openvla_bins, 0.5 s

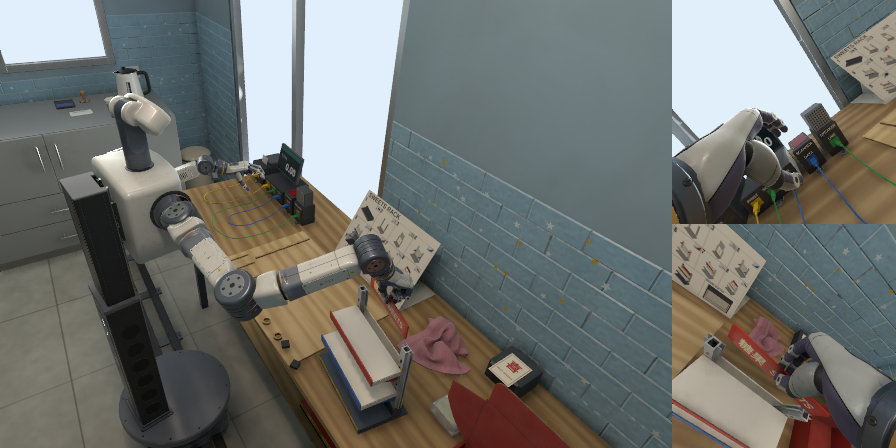R 141 203 1179, -10 84 54, 84 -21 49, 0, tips 17 42 123, 21 57 124, 4 54 121, -10 40 66, -22 39 59. L -361 -186 1960, 55 62 56, -79 60 12, 70, tips 15 -5 125, 24 -89 126, 7 -89 125, -10 -40 66, -22 -39 60. Base. Camera 1176, 6 -82 -57

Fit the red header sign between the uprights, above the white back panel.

126 134 130 132 121 120 0 128 128 128 128 128 128 128 128 128 128 128 128 128 128 128 128 128 128 128 128 128 185 128 128 128 128 128 128 128 128 128 128 128 128 128 128 128 128 128 128
